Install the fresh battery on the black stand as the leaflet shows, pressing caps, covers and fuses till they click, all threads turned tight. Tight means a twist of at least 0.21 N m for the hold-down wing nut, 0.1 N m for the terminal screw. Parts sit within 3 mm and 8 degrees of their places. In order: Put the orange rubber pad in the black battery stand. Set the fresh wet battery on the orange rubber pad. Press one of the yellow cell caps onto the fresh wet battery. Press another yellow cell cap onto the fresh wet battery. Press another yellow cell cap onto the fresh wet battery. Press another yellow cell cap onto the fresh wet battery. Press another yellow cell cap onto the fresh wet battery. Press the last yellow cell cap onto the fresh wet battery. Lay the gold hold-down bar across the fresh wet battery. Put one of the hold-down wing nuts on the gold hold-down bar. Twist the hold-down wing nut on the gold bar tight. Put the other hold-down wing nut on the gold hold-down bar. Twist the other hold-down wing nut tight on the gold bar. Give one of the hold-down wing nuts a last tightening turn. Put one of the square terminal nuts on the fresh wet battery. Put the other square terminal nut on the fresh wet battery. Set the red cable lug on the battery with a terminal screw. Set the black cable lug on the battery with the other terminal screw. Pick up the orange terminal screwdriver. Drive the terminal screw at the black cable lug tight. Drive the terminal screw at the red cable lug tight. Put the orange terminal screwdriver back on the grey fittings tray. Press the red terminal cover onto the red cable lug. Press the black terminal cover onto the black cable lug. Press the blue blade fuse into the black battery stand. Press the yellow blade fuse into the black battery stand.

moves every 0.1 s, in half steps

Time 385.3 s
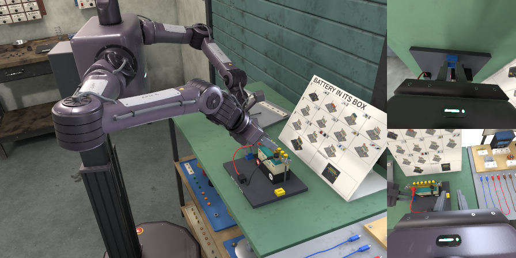C531 R545639447567571522531500405025e439577389 L539694511515588456594500533018e500602604

hold
hold
L497526506
L497516508
L497506506
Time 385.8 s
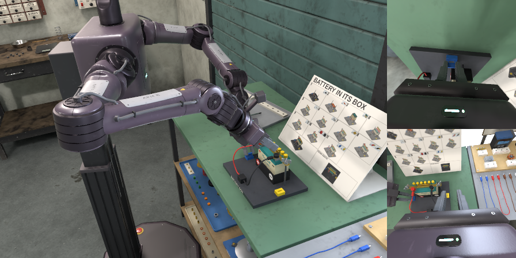C531 R546639446567571522531500405025e439577389 L539694511515589457594500533018e500602604

L497496506
hold
L497494506
hold
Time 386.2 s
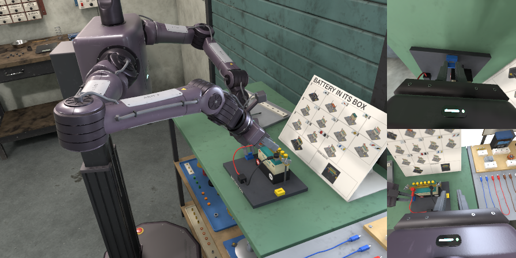C531 R546639446567571522531500405025e438576389 L539694511514590458594500533018e500602604

hold
L497496506
L497498506502500498511
hold
hold
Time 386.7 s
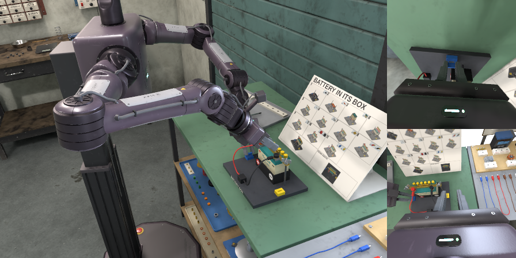C531 R546639446567571522531500405025e438576389 L539694511515590458594500533018e500602604

hold
hold
hold
hold
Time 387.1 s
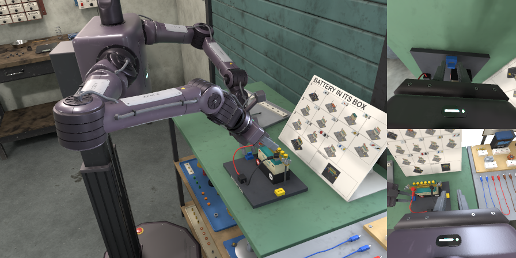C531 R546639447567571522531500405025e438576389 L539694512515590459594500533029e500601604

hold
L498496502
L496492501500500500471
hold
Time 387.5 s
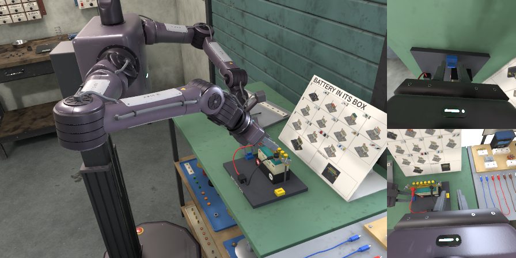C531 R546639447567571522531500405025e438576389 L539693512515590459594500533029e500601604

hold
hold
hold
hold
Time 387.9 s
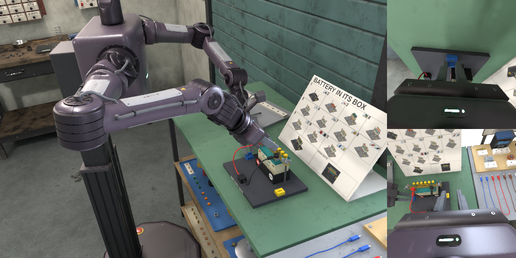C531 R546639447567571522531500405025e438576389 L539693512515590459594500533018e500601604

hold
hold
L497498504490500497500
L497500506485500494500e486508528
L497506506488500496500
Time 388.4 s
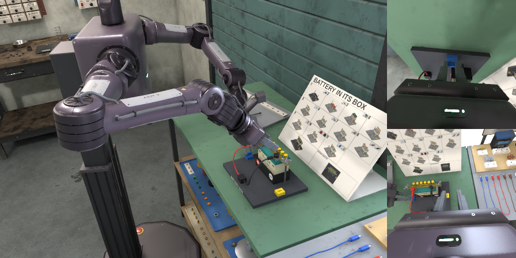C531 R546639446567571522531500405025e438576389 L539693512517587453594500533018e498602607

L497514506
L497522506
L497528506
hold
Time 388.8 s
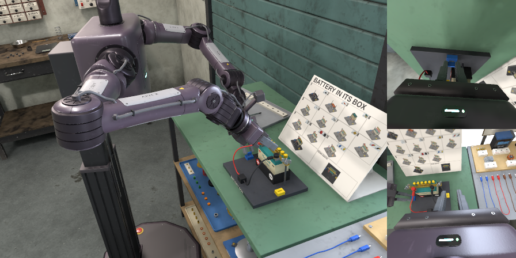C531 R545639447567571522531500405025e438576389 L539693512518585450594499533018e497603609

hold
L497528508
hold
hold
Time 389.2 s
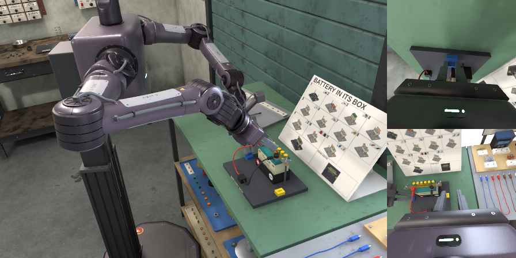C531 R546639446567571522531500405025e439577389 L539693512518585450594500533018e497603609

L495528509
L494528511
hold
L494528513
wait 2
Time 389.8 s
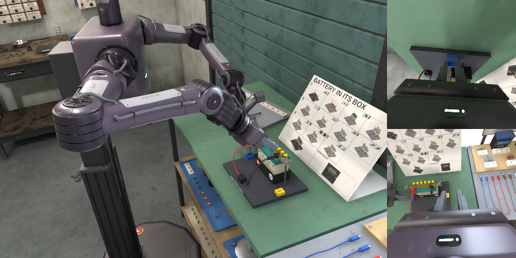C531 R546639446567571522531500405025e438577389 L539693512518584449594500533018e497603609

L494528513504498501500
L494528513500498500500
L494528513500500500500
L494528513500500500500
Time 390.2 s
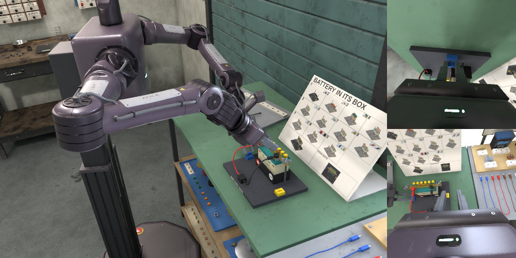C531 R546639446567571522531500405025e439577389 L539693512520582446594499533018e496604611

L494528513500498502500
L494528513502498502500
hold
L494528513506500503500
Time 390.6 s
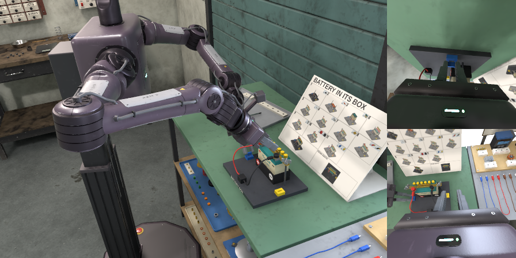C531 R546639446567571522531500405025e439577389 L539693512521579443594500533018e494605613

hold
hold
L495520509
L497512506
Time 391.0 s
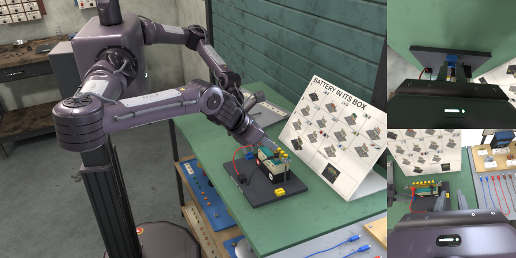C531 R546639446567571522531500405025e438577389 L539693512520579442594500533018e494606613

L497504504
L498498502
L498496502
hold
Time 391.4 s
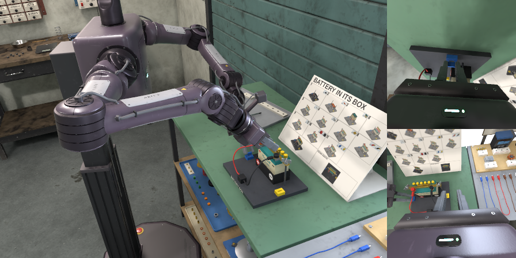C531 R546639447567571522531500405025e438577389 L539693512519581445594500533018e495605612

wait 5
L497494504
hold
hold
hold
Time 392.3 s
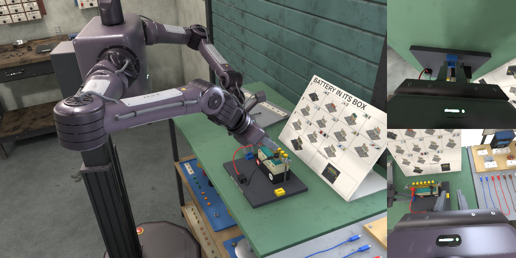C531 R546639446567571522531500405025e438576389 L539693512519581445594500533018e495605612

L497502506
L495510507e503498496
L494518511e500502498
L494526513
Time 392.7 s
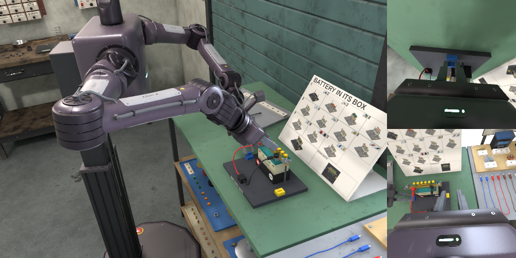C531 R546639447567571522531500405025e438576389 L539693512520580443594500533018e495604612

L494532515
L494536517
L494538517
hold
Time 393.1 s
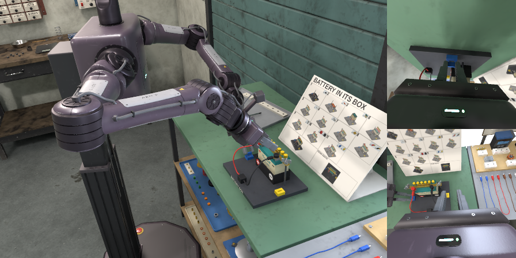C531 R545639446567571522531500405025e438577389 L539693512521578441594500533018e494605613

hold
L489540519
L489544521
L487548520
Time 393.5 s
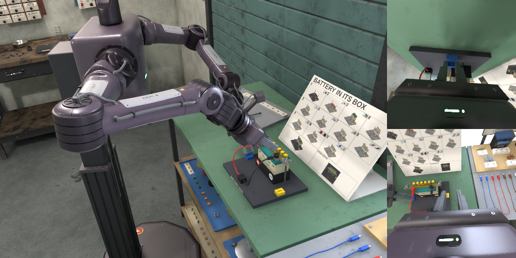C531 R546639446567571522531500405025e439577389 L539693512521578441594499533018e494606614

L487548522
hold
hold
L492530513
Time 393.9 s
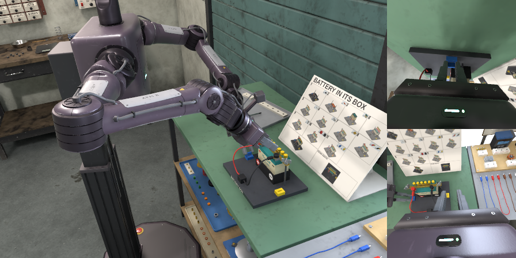C531 R546639446567571522531500405025e439577389 L539694513521578441594499533018e493606614

L495516507
L497504504
L498492500
L498490498
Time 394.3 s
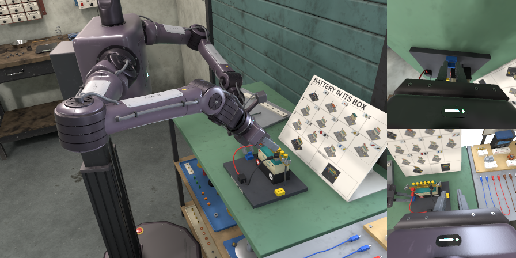C531 R547639446567571522531500405025e438577389 L539694513519582445594500533018e495605612

hold
hold
hold
L498492500
L498496500498500498511
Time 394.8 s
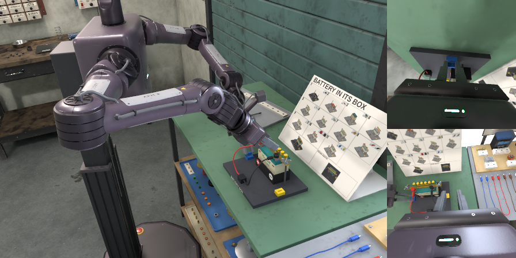C531 R546639447567571522531500405025e438576389 L539694513519582446594500533018e495605612

hold
hold
hold
hold
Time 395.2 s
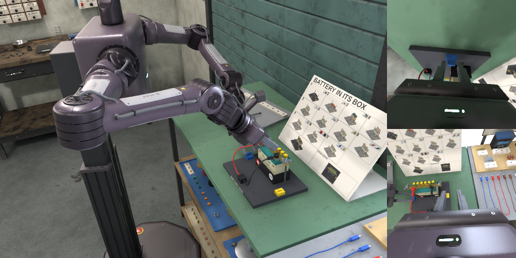C531 R546639446567571522531500405025e438576389 L539693512520581445594499533029e495604612

hold
hold
hold
hold
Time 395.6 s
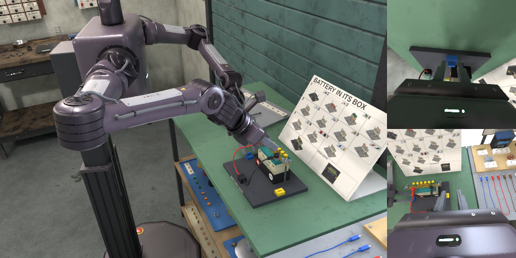C531 R546639447567571522531500405025e438576389 L539693512520581445594500533029e495605612

L498500502
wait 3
L498500502
L498502502
hold
hold
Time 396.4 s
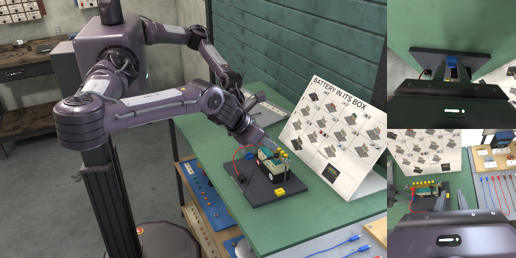C531 R546639447567571522531500405025e438576389 L539694512520581445594500533029e495605612

hold
L497488508
L494478511
L494476513
